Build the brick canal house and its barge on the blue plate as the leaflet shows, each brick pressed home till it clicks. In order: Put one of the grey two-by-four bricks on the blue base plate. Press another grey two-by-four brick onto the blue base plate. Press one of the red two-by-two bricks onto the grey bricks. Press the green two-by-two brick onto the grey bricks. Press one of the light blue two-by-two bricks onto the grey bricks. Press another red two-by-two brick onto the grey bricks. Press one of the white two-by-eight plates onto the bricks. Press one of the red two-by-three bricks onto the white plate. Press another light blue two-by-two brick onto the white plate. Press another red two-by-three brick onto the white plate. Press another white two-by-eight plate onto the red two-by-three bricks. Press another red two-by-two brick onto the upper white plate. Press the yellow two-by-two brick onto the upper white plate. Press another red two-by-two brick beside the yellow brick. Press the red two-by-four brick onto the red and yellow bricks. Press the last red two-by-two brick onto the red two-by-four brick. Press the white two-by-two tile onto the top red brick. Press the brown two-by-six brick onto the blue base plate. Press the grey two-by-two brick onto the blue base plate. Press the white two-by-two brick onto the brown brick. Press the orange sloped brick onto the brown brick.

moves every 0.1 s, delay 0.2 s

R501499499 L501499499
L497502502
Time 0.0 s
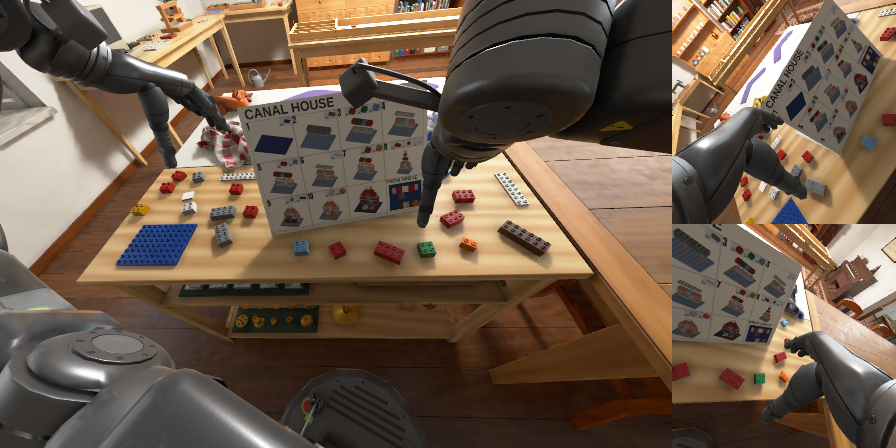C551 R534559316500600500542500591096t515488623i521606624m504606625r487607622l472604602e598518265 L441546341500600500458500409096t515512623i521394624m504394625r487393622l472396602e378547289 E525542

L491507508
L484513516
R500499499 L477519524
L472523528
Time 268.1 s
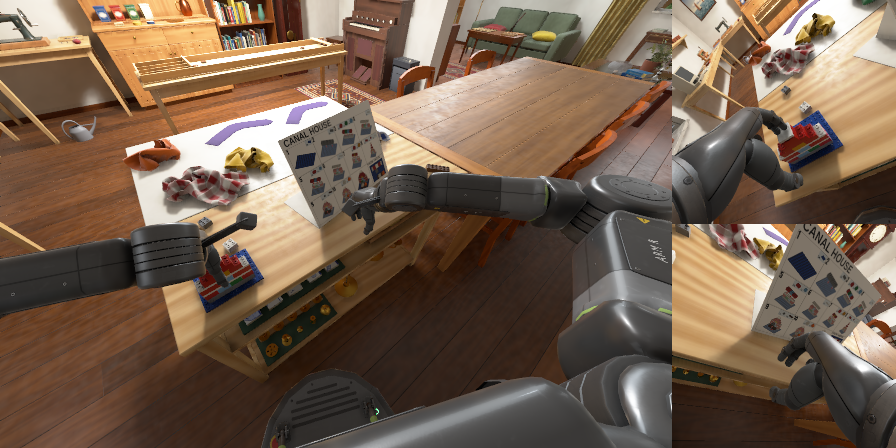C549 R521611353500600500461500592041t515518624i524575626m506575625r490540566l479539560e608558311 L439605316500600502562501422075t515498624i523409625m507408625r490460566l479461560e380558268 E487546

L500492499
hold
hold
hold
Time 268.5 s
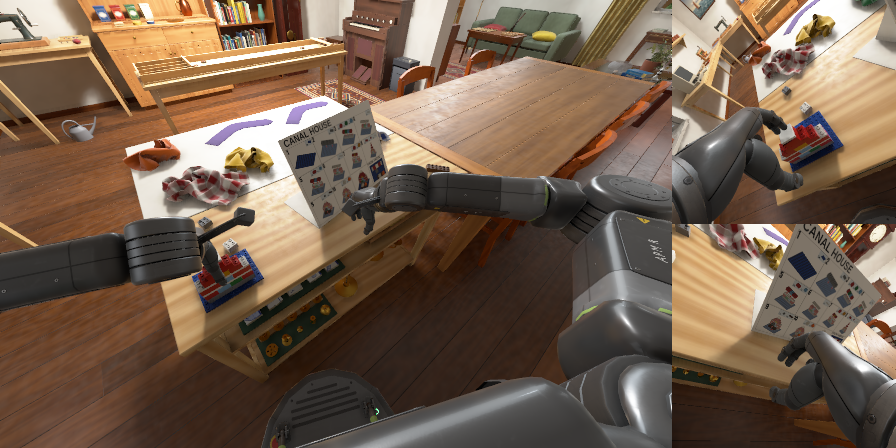C549 R521611353500600500461500592041t515518624i524575626m506575625r490540566l479539560e608558311 L439603316501600502562501422075t515498624i523409625m507408626r490460566l479461560e380557268 E487546

L497500503t500494500i500507500m500505499
L493501507499500500500t500488500i500512500m500511499
L490501511t500487500i500513500m500512500
L489501513499500500500t500499500i500501500m500501500
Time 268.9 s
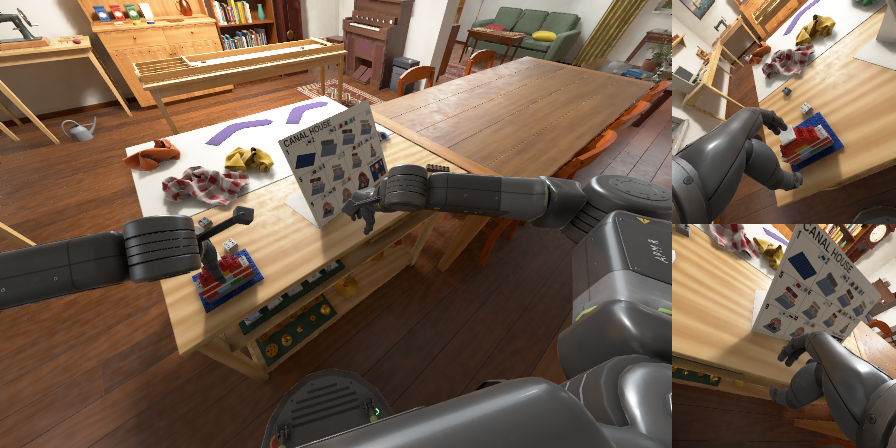C549 R521611353500600500461500592041t515518624i524575626m506575625r490540566l479539560e608558311 L438603317501600501562500422063t515492624i523415625m507413625r490460566l479461560e379557268 E487546

L490501512499500500500t500489499i500506500m500505500r500500499l500500499
L491501510499500499500t500499500i500502500m500502500r501500500l501500500
L494500506t500496500i500504500m500505500r500500501
L497500503500500500500t500494500i500503500m500503500r499500500
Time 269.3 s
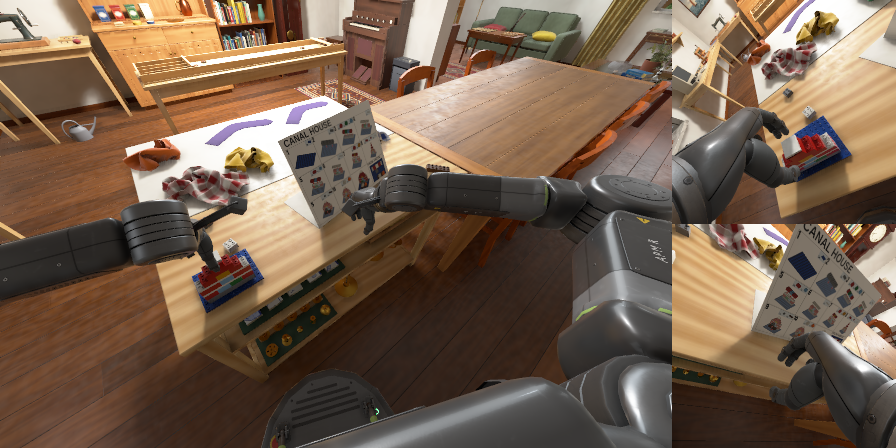C549 R521611353500600500461500592041t515518624i524575626m506575625r490540566l479539560e608558311 L433604323502600499563498422046t515483624i523423625m507421625r490460566l479461560e379557266 E487546

Lt501479496i499510499m499510498r500500497l500500498
Lt500498500i500502500m500502500r500500499l499500500
Lt500507501i501497501m500499501r500500501
Li501494501l500500501
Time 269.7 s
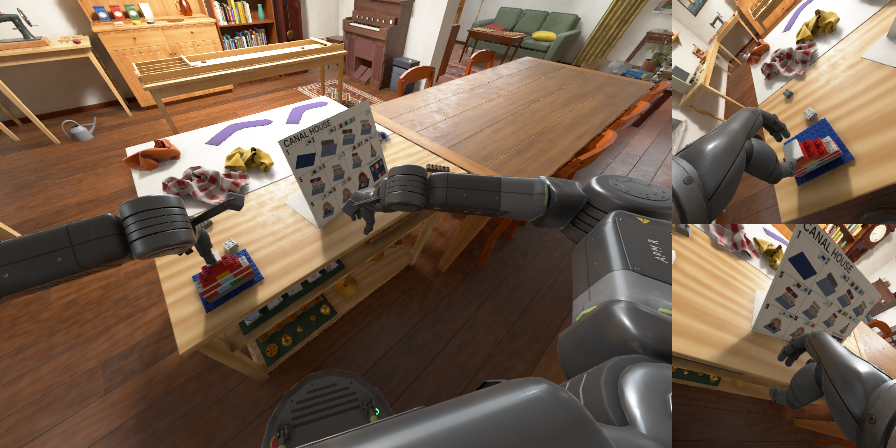C549 R521611353500600500461500592041t515518624i524575626m506575625r490540566l479539560e608558311 L433604323501600499562498422027t516470623i523429625m506428624r490460565l479461559e378557266 E487546

Lr500500501
Lt500503500m500499500
Lt500503500i500498500m500498500
L501499498501501501500m500498500
L501500498
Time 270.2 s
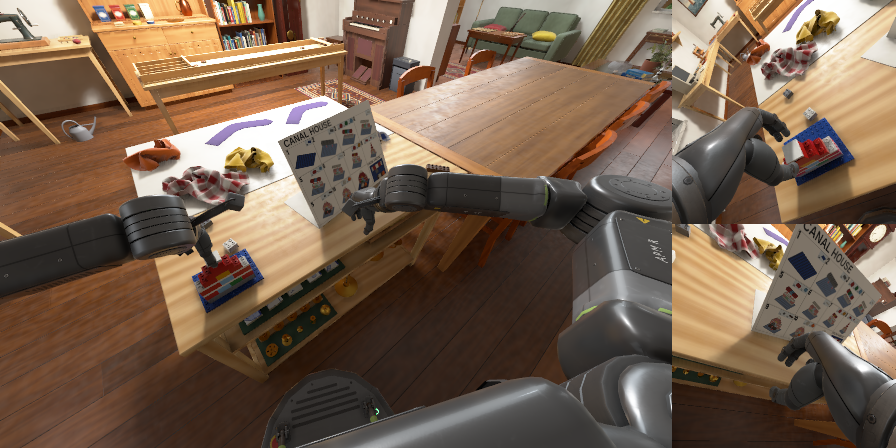C549 R521611353500600500461500592041t515518624i524575626m506575625r490540566l479539560e608558311 L433604323501600499562498422044t515483624i524423626m506424626r490460566l478461560e378557266 E487546

L500502499
L500504499
L500506499
hold
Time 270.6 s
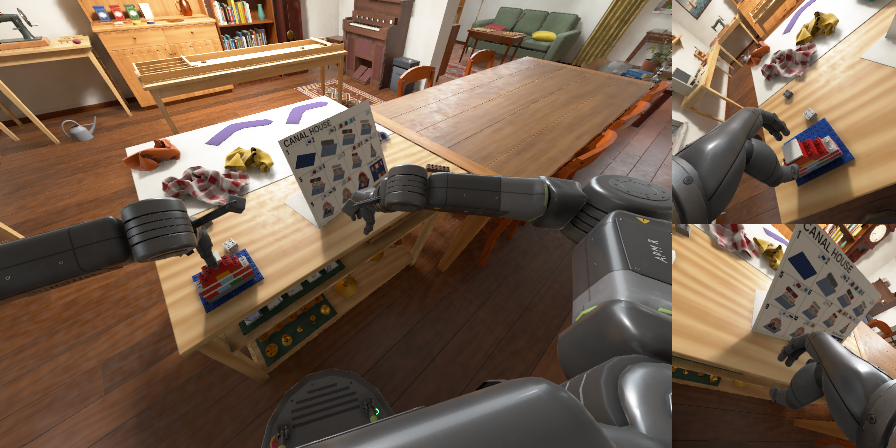C549 R521611353500600500461500592041t515518624i524575626m506575625r490540566l479539560e608558311 L433605323500600500562499421048t515484624i524422626m506422626r490460566l478461560e378558266 E487546

L500501499
hold
hold
L500501499t500494500i500506500m500506500
L500503499e500498500
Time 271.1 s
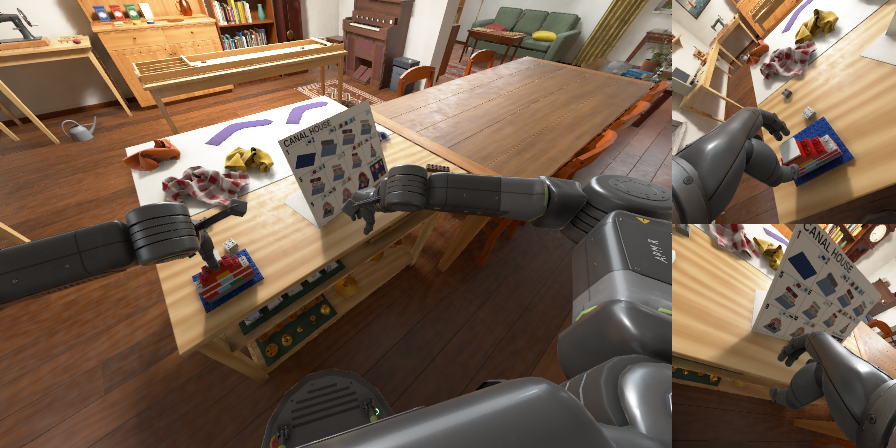C549 R521611353500600500461500592041t515518624i524575626m506575625r490540566l479539560e608558311 L433607323500600500562499421047t515484625i524422626m506422626r490460566l478461560e378558266 E487546

Li500506500m500506500
L500500499t500495500i500507500m500506500
Lt500496500i500507500m500506500
Lt500496500i500507500m500506500
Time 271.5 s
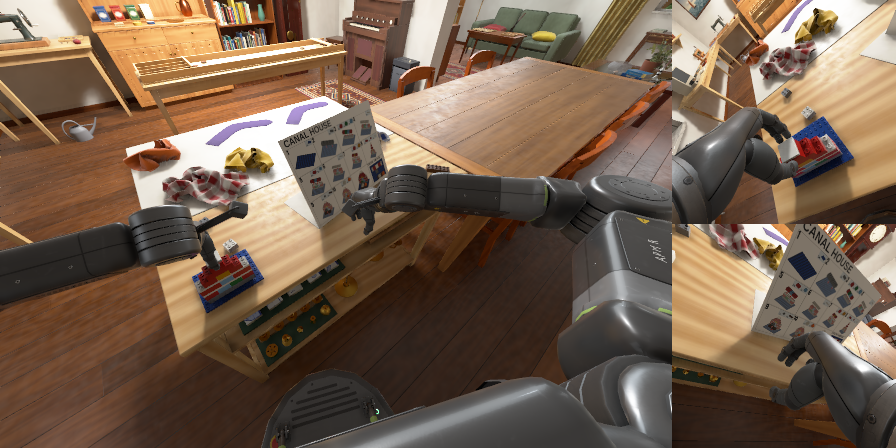C549 R521612353500600500461500592041t515518624i524575626m506575625r490540566l479539560e608558311 L433608323500600500562499421032t515477625i524431626m506431626r490460566l478461560e378558266 E487546

R500499499 Lt500499500i500503500m500501500
Lt501490498i499506498m500504498r500500499l501500499
Lt502480494i498510496m499508496r500500497l501500497
Lt502473491i498513495m499512495
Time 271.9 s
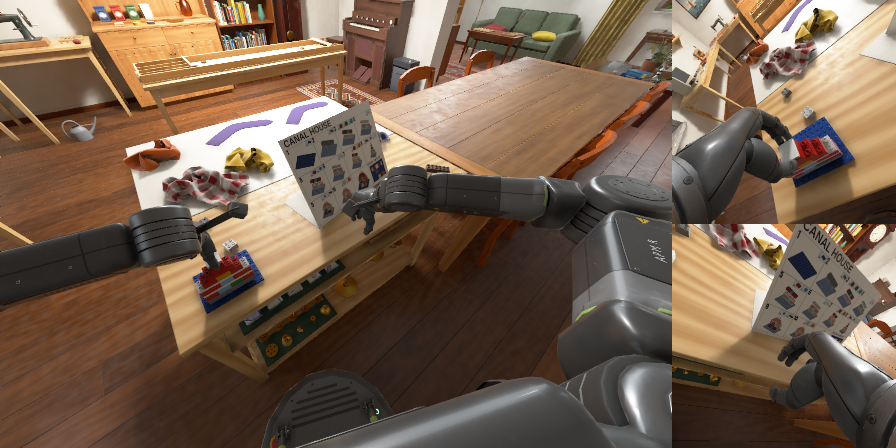C549 R521612353500600500461500592041t515518624i524575626m506575625r490540566l479539560e608558311 L433608323500600500562499421029t515477625i524434626m506433626r490460566l479461559e378558266 E487546

Li498513496r500500497l501500497
Li498514496m500512496r500500497l501500497
Lt503471490i498516495m500514495r500500497
L500499500t504466487i498519494m500517493r500500497l500500498
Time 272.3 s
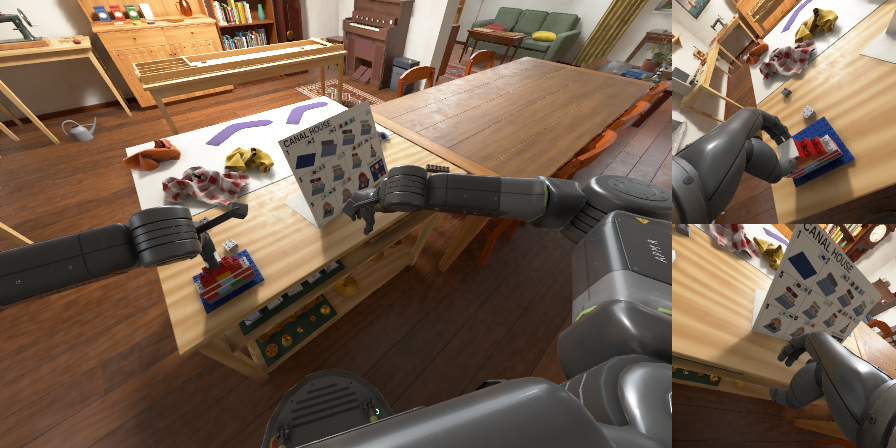C549 R521612353500600500461500592041t515518624i524575626m506575625r490540566l479539560e608558311 L433608323500600500562499421026t515475624i524434625m506433625r490460562l479461556e378558266 E487546

L499500500t504465486r500500497l500500498
L499500499l500499498
Lr500499498
L501500499
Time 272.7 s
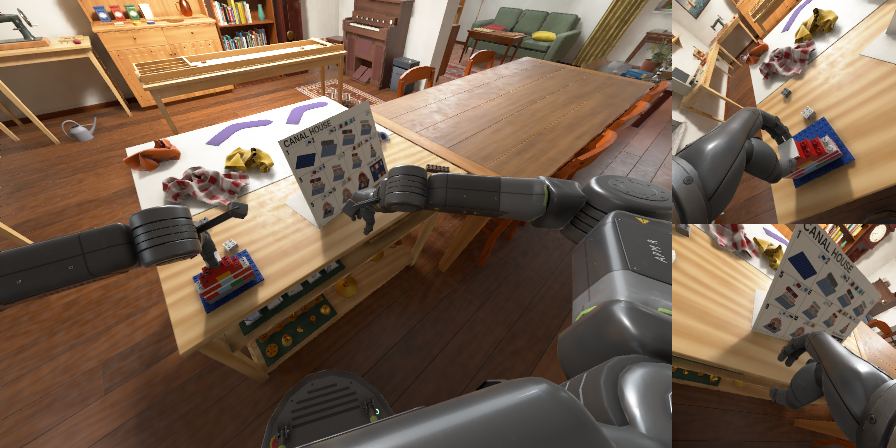C549 R521612353500600500461500592041t515518624i524575626m506575625r490540566l479539560e608558311 L433608324500600500562499421026t515474624i525435625m508434625r490460558l479460553e378558266 E487546

Ll500499499
Lr499499499
L500501499
L500505498
L500509498r500499499l500499499
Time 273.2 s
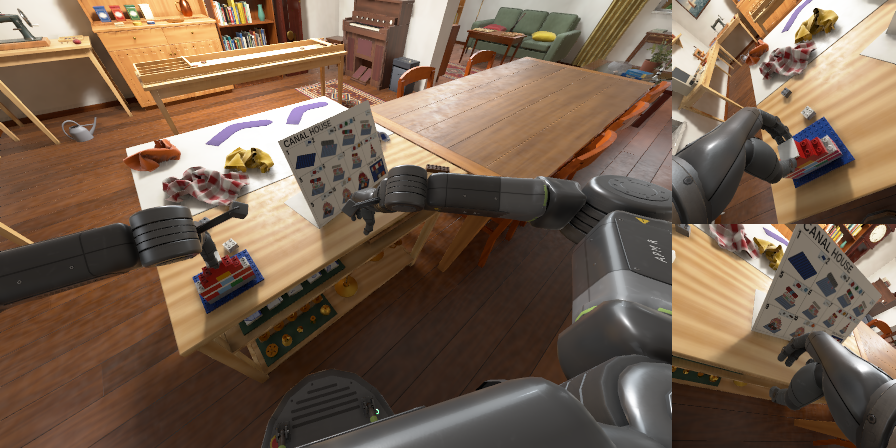C549 R521612354500600500461500592041t515518624i524575626m506575625r490540566l479539560e608558311 L433608324500600500562500421025t515474624i525435625m508434625r490459557l479459552e378558266 E487546

L500511498
L500512499
L500512499
Lt504470488i497516494m498514494r500499499
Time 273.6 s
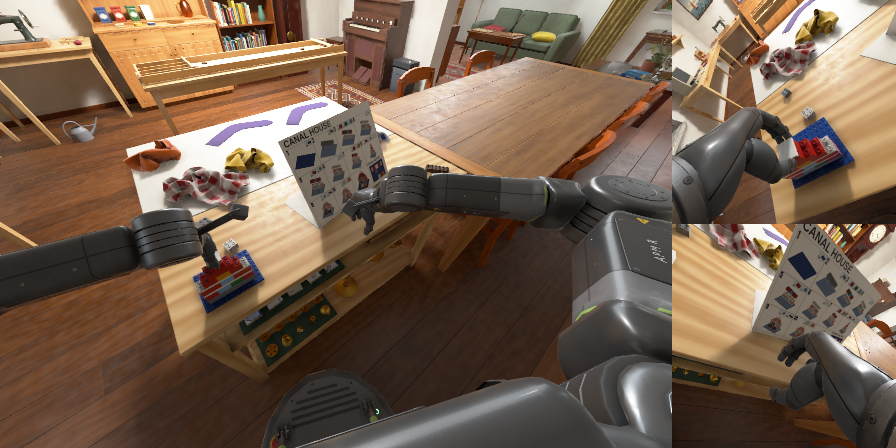C549 R521612354500600501461500592041t515518624i524575626m506575625r490540566l479539560e608558312 L433609324500600501562500421020t514471623i525436625m507436624r490458556l478458551e378559266 E487546

hold
L499511498t504470487i497515494r500499500
hold
hold
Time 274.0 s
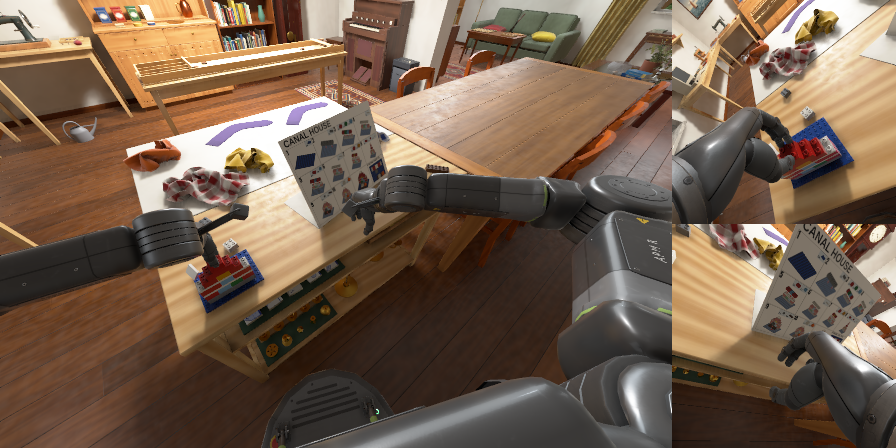C549 R521612354500600500461500592041t515518624i524575626m506575625r490540566l479539560e607558312 L433609324501600501562500422017t513470623i523439624m506437624r490457556l478458551e378559266 E487546

hold
hold
hold
hold
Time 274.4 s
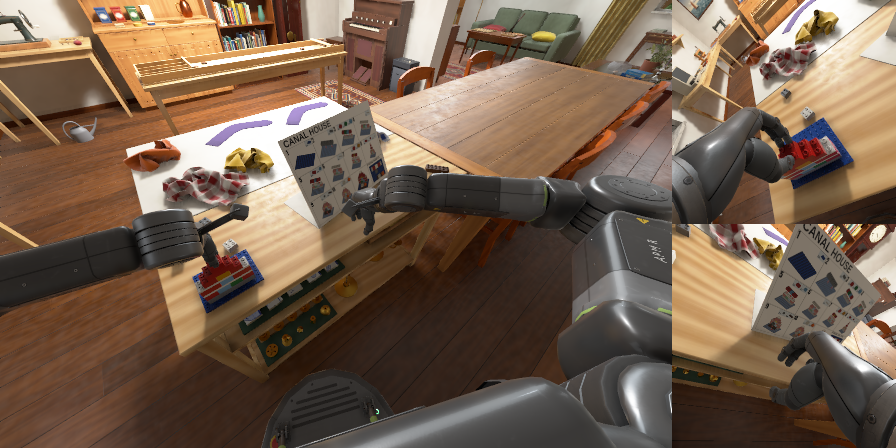C549 R521612354500600500461500592041t515518624i524575626m506575625r490540566l479539560e607558312 L433609324501600501562501422017t513470623i523439624m506437624r490457556l478458551e378559266 E487546

hold
L499510498t505470488
L499506498t504474490i498511496m500511495r500500501l500500501
L500502499t503489497i499500500m500502499r500500503l501502503
L500501499t502506501i500490501m500492501r500502507l501502507
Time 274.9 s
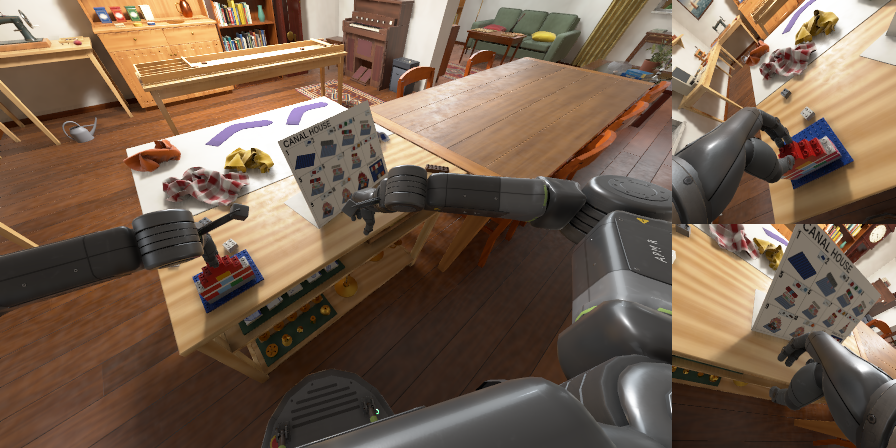C549 R521612354500600500461500592041t515518624i524575626m506575625r490540566l479539560e608558311 L433609324501600501562500422017t513470623i523439624m506437624r490457556l478458551e378559266 E487546

L500500499t502511501i501487501m500489501r500502508l501502507
L499497499t502513502i501486502m500488502
L500495499t501513502i501493501m500495501r500501503l500500502
L500492500500500500500i500499500l500500501
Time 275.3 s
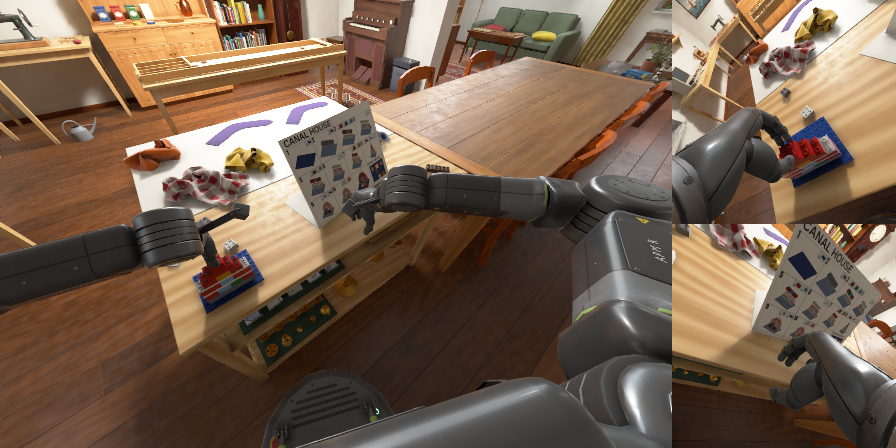C549 R521612353500600500461500592041t515518624i524575626m506575625r490540566l479539560e608558311 L433609324500600500562499421030t514474623i524429625m506428625r490459564l479461558e379559266 E487546

L501490500t500501500m500501500
L500492499t500497500
hold
hold
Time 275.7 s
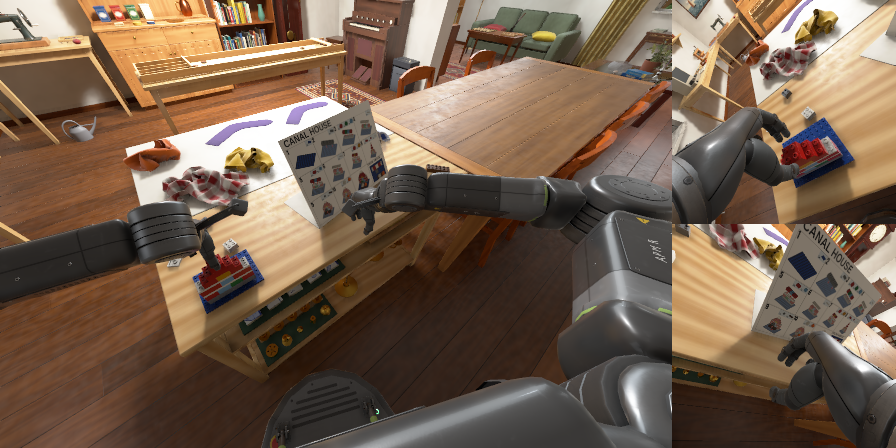C549 R521612353500600500461500592041t515518624i524575626m506575625r490540566l479539560e608558311 L433606324501600499562499421042t515482625i524426625m506426626r490460566l479461559e379558266 E487546

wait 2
Lt499503500i499495501m500504498
Lt499513501i497485502m499517487
Lt500524500i496475500m499529467
Lt500527498i494477498m500524459
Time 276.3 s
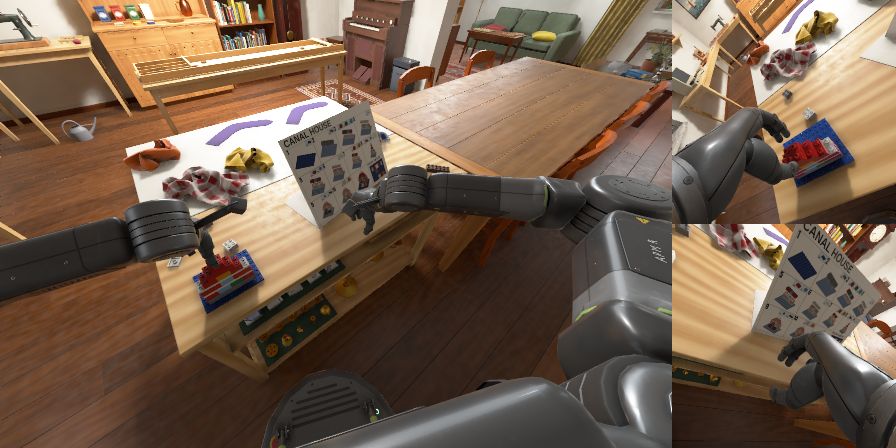C549 R521612353500600500461500592041t515518624i524575626m506575625r490540566l479539560e608558311 L433606324501600499562499421041t515482625i523423626m506429624r490460566l479461559e379558266 E487546

Lt501519497i494484497m501511466
Lm501502486
Lm500501494
Lm500500496
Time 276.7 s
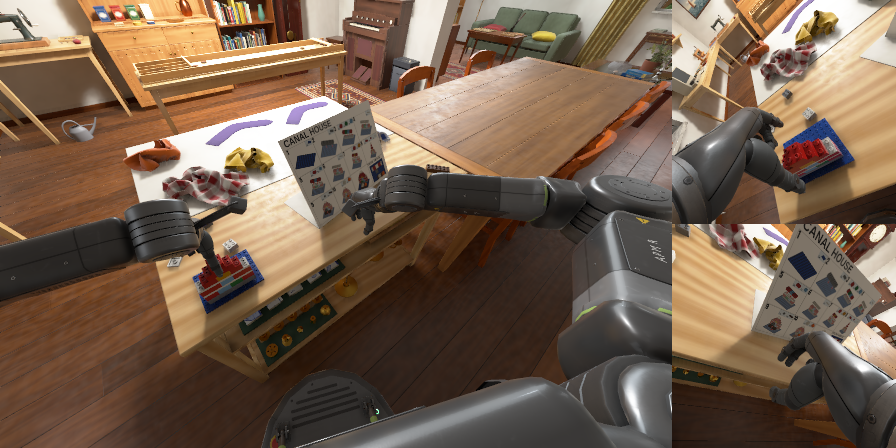C549 R521612353500600500461500592041t515518624i524575626m506575625r490540566l479539560e608558311 L433606324501600499562499421070t515511623i516395624m506456578r490460566l479461559e379558266 E487546

hold
Lt500493502i500502501
L494495502500497500500t500487501i500508501
L487492504500493500500t500485500i500512501
